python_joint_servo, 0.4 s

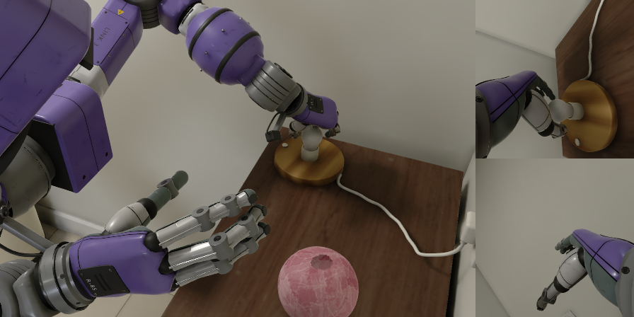R joints 92 21 -31 142 8 -69 118, 465 16 401, 39 91 16, 82 -42 39, 96, tips 15 -12 123, 21 106 124, 4 106 125, -13 107 122. L joints 36 118 -17 113 59 -63 54, 435 559 86, -22 46 -86, -90 -44 -1, 37, tips 15 -11 124, 15 -83 125, 7 -44 74, -10 -40 66. Torso joints 301. Camera 624 -293 730, -30 71 -64, 92 39 1
right.servo_j([1.604, 0.361, -0.549, 2.480, 0.146, -1.209, 2.063])
right.gripper.move(0.096)
right.move_thumb(0.015, -0.012, 0.123)
right.move_index(0.021, 0.106, 0.124)
right.move_middle(0.004, 0.106, 0.125)
right.move_ring(-0.013, 0.107, 0.122)
left.servo_j([0.623, 2.059, -0.296, 1.975, 1.035, -1.099, 0.936])
left.gripper.move(0.037)
left.move_thumb(0.015, -0.011, 0.124)
left.move_index(0.015, -0.083, 0.125)
left.move_middle(0.007, -0.044, 0.074)
left.move_ring(-0.010, -0.040, 0.066)
torso.move(0.301)

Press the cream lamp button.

right.servo_j([1.606, 0.359, -0.551, 2.481, 0.145, -1.211, 2.063])
left.servo_j([0.748, 2.094, -0.337, 2.021, 1.056, -1.118, 0.972])
left.gripper.move(0.023)
left.move_thumb(0.015, -0.022, 0.124)
left.move_index(0.015, -0.072, 0.125)
left.move_ring(-0.010, -0.040, 0.065)
